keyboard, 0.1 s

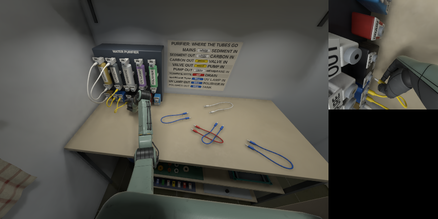R -287 555 680, -86 15 49, 19 98 3, 0, tips 21 48 148, 21 75 149, 9 54 75, -13 51 67. Base. Head -84 43. Camera 626, 0 68 73, 100 0 0

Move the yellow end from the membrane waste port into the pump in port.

> w3 i1 q1
